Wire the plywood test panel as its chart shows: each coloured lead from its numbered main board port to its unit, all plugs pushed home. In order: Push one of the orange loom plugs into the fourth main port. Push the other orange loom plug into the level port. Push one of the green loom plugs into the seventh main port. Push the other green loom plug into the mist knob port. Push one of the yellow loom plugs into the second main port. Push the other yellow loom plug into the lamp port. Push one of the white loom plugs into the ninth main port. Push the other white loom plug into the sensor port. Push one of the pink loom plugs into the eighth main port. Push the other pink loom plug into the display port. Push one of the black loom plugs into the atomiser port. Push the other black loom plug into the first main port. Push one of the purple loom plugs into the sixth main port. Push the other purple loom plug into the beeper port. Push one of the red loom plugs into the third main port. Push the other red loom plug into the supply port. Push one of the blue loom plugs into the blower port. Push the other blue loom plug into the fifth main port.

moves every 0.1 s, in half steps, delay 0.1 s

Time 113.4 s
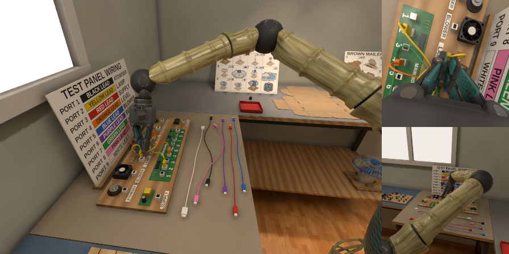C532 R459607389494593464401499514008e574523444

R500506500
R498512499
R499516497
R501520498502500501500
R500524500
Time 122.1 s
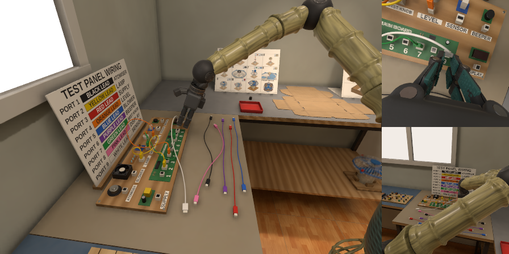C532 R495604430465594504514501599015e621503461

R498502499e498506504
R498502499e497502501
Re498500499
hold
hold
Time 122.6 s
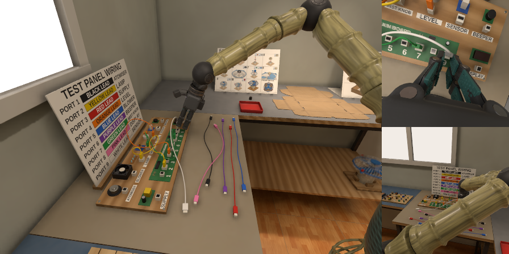C532 R494605430464593503514502599015e621505461

R500504500
R499510502
R499512502
R500510500
R501512498
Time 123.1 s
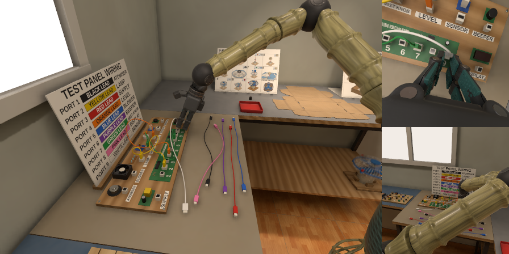C532 R494607431464593503514502599015e620505461

R501514498
R501520498
R502522501501500498500
R502520501e492510503
hold
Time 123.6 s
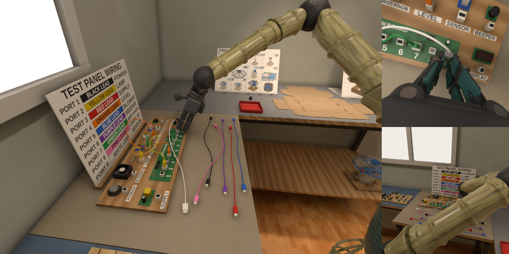C532 R494609431463593504514501599015e619505461

R500504500
R500496500
hold
R501496498
hold
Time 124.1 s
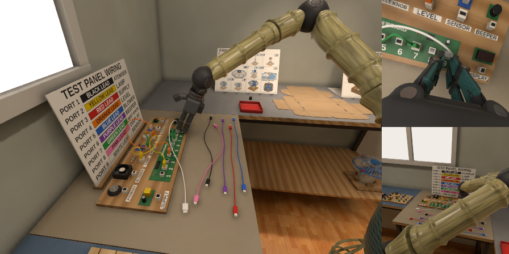C532 R494610431465593504514501599015e619506461

hold
R501498498
R500500500500500500510
R502502501500500500507
hold
R501500498
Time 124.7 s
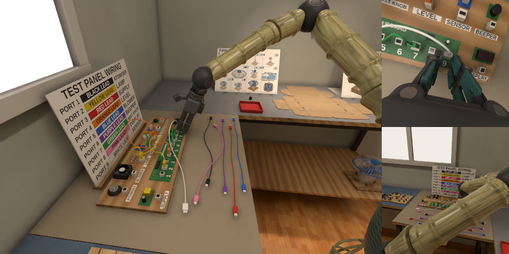C532 R494610431464593504514501599026e619506461

R502494496
R514478496
R528460494498502499500
R548452491493506492500e550496513
R559452483486512484500e549500514
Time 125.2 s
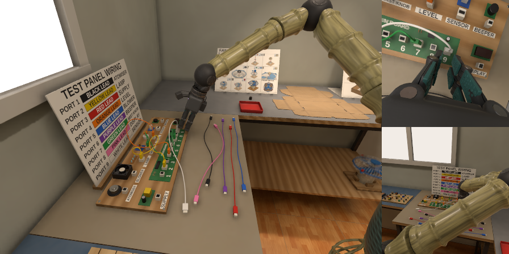C532 R497606430465593504514502599022e623504462

R555462459478520477500e527496505
R544474430472526472500e496488491
R519486404469532465500e455484478
R497492385465534463500e424486469
R485498379461534462500e413496468
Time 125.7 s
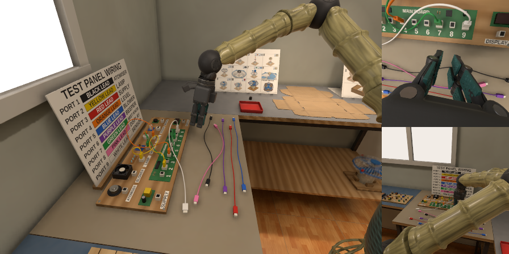C532 R510597416484598488536517592022e626502461

R482500380461534462518e414508470
R482500380461536462500e418516475
R482500380461536462500e424524480
R481502381461536463500e431532486
R480504383461536463500e435538491
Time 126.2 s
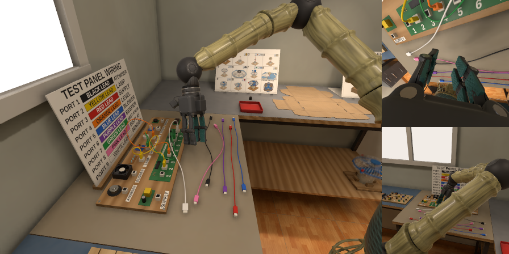C532 R506596384510590456570525567040e604503453

R481504386461536463500e438544492
R480504388461536463500e446550496
R483508391462534464500e451554499
R485512399465532468500e456556502
R488522417469528472500
